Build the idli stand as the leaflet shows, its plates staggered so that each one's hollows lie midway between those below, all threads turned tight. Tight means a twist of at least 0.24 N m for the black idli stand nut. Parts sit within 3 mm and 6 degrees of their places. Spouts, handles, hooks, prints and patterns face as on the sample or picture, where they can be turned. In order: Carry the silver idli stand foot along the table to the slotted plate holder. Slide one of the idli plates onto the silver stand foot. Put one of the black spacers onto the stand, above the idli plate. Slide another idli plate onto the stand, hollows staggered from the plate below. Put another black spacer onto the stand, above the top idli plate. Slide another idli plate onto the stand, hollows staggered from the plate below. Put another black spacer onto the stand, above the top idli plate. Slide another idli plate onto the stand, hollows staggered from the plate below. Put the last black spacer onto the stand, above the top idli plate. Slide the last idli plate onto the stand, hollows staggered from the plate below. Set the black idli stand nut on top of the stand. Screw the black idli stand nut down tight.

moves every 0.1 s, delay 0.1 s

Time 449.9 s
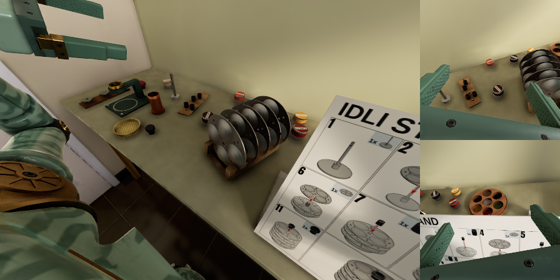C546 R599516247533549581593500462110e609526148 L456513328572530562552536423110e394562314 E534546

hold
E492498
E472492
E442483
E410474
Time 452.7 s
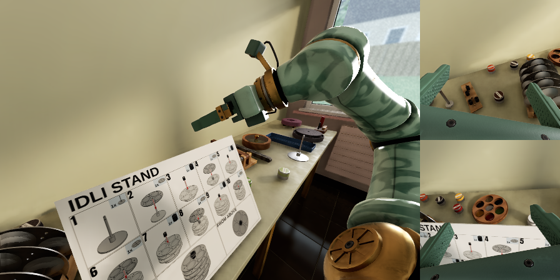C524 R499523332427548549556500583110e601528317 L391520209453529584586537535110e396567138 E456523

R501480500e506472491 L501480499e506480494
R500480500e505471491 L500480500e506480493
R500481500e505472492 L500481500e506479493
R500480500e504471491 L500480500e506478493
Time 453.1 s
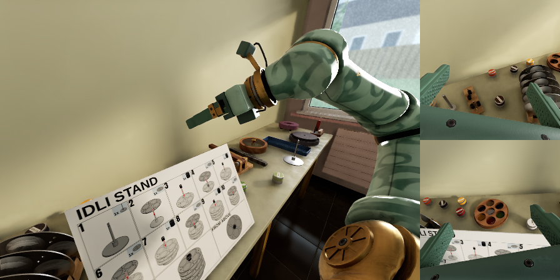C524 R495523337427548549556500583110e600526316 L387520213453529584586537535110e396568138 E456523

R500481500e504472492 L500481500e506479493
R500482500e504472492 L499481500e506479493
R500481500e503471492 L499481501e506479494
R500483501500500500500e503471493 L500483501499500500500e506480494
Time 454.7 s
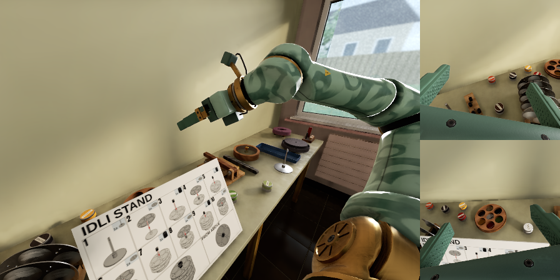C523 R489526343428549549556499583110e598519316 L381523219453529583586537535110e396569139 E456523

B503470479
B504464476
B504459472
B504455469
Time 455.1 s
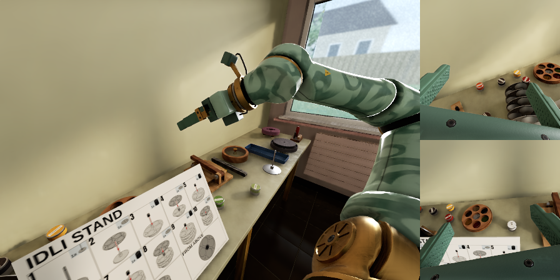C523 R489526343428549549556499583110e598519316 L381523219453529583586537535110e396569139 E456523

B504451466
B504448464
B505445462
B505442460
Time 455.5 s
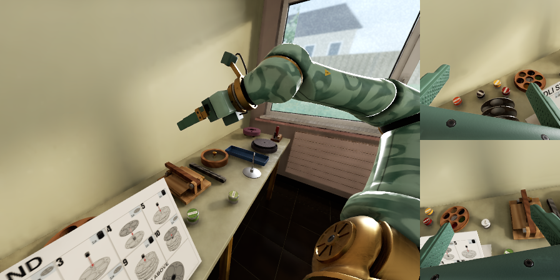C523 R489526343428549549556500583110e598519315 L381523219453530583586537535110e396569139 E456523

B505440458
B505438457
B505437457
B505437457
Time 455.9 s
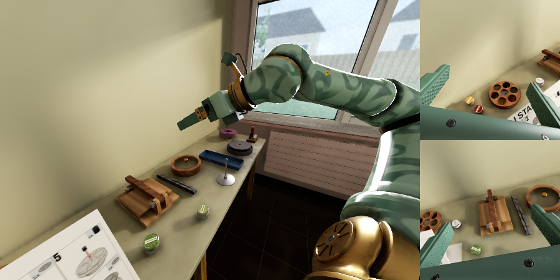C524 R489526343428549548556500583110e602519316 L381523219453530583586537535110e397569143 E456523

B505438457
B505439457
B505440459
B505442460
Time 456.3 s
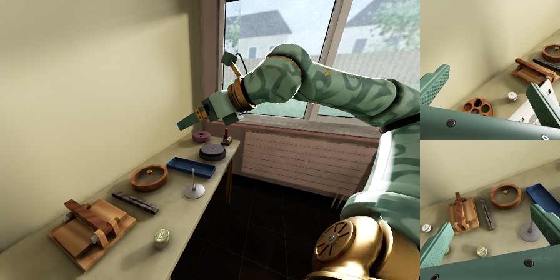C524 R489526343428549548556500583110e598519315 L381523219453530583586537535110e395569138 E456523

B505445462
B504449464
B504452467
B504456470
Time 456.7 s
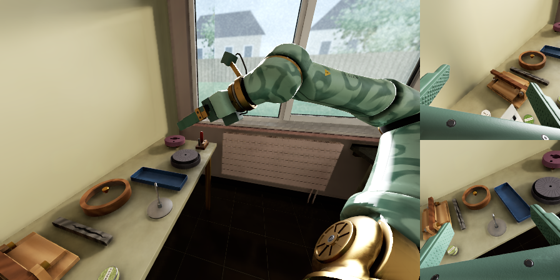C524 R489526343428549548556500583110e598519315 L381523219453530583586537535110e395569138 E456523

B504461473
B503466476
B503471480
B503477484
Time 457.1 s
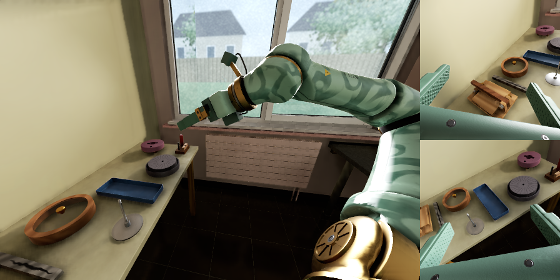C524 R489526343428549548556500583110e598519315 L381523219453530583586537535110e395569138 E456523

B502483488
B501488492
hold
hold
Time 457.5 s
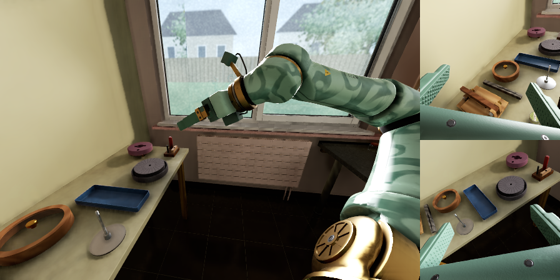C524 R489526343428549548556500583110e598519315 L381523219453530583586537535110e395569139 E456523

hold
hold
hold
hold
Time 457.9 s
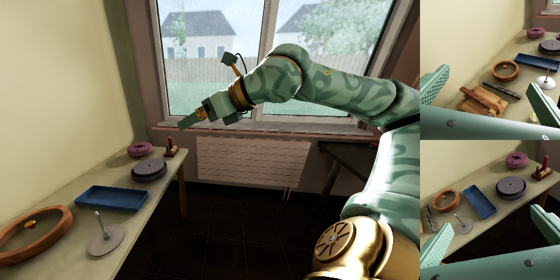C523 R489526343428549549556500583110e598519315 L381523219453530583586537535110e396569139 E456523

hold
L499501503501502499486
L499502507503504498460
L497505513505506495460
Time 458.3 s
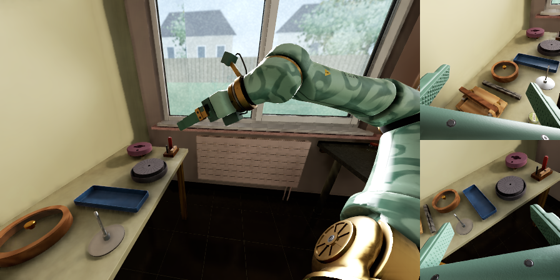C523 R489526343428549549556500583110e598519315 L381523219454529584586537535110e395569139 E456523

L496508519507509493479
L496511524508512493500
L498514527509514492500
L501518529509514492500
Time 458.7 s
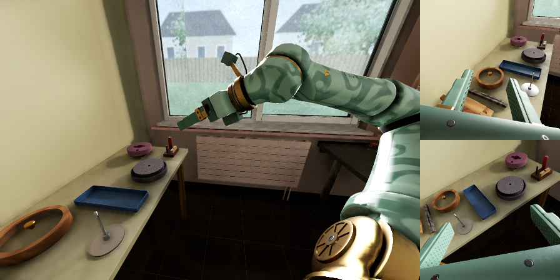C523 R489526343428549549556500583110e598519315 L379527228469524592594525525050e395577143 E456523

L504522531509514492500
L508527534508514493500
L512531536506515493500
L515534536505514494500e514532526
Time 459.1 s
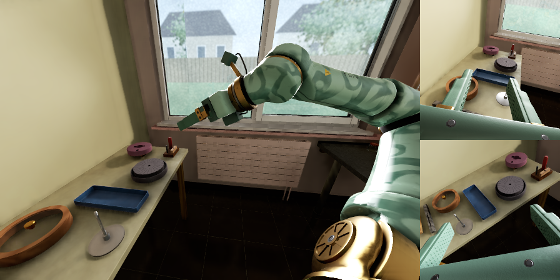C524 R489526343428549549556500583110e598519315 L381536242492514599599511506050e397591154 E456523

L516536535503512496500e516530524
L517537534501510497500
L518538533500508497500
L519539532498506498500
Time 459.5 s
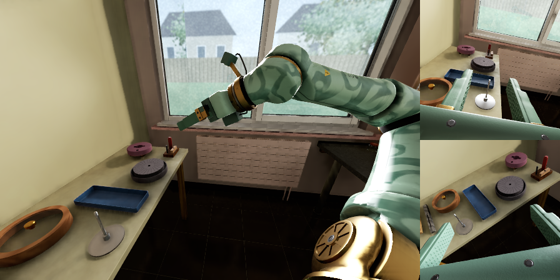C524 R489526343428549549556500583110e598519315 L387550256511509599599504489050e404603164 E456523

L519539532497505499500
L518539532496504499500
L516539533494503500500e507509516
L515539533492502501500e504507519
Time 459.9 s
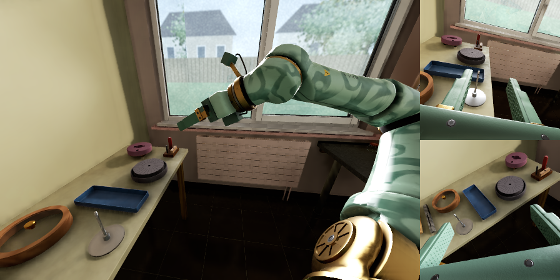C524 R489526343428549549556500583110e598519315 L397570273521511597598500479050e409610170 E456523

L514539534491501501500
L512539535490499501500
L509539536488497501500
L506538537487496502500
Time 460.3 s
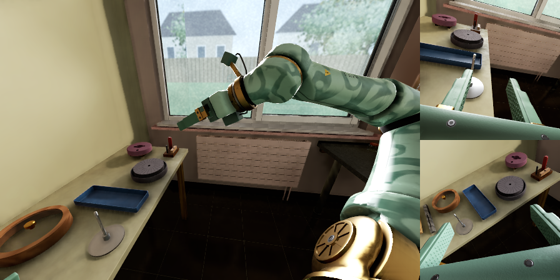C524 R489526343428549549556500583110e598519315 L403585287523522595597499476050e411612179 E456523

L504537538486495503500
L500535538484493503500e498495539
L496532538483492503500e498492542
L495528537485493503500e498489540
